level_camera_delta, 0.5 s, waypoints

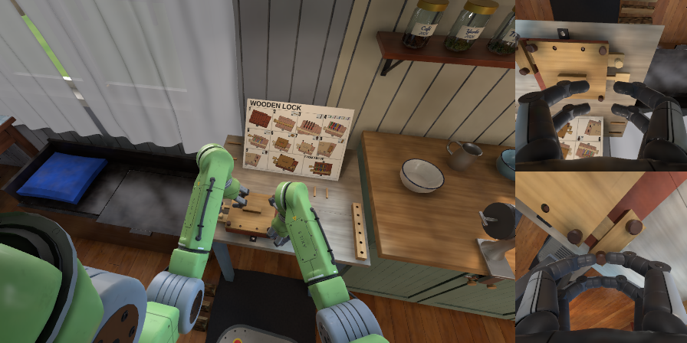R 92 782 338, 0 100 0, 82 0 57, 10, tips 17 -13 131, 18 13 131, -18 6 127, -18 -5 128. L -95 686 423, 4 98 17, -99 1 17, 30, tips 18 23 130, 18 -23 130, -18 -23 131, -18 23 131. Base. Camera 1645, 0 78 62, 100 0 0

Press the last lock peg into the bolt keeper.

R500499500500500500510t500493500i500506500m500507501r500492501 L500500500500500500501t500500500i500500500m500500500r500500500 B500500500
